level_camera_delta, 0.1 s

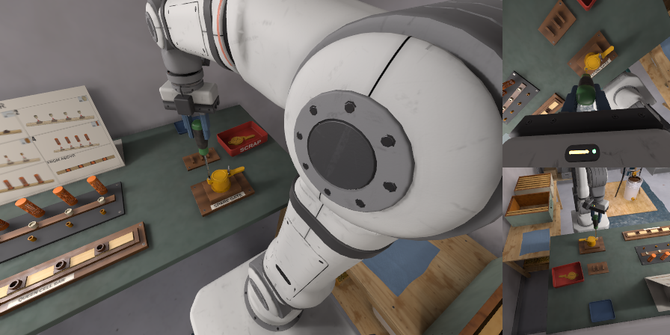R -131 299 396, -1 100 -1, 99 0 -16, 29. Camera 562, 0 73 68, 100 0 0

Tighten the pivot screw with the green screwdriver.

R503502499500563499472
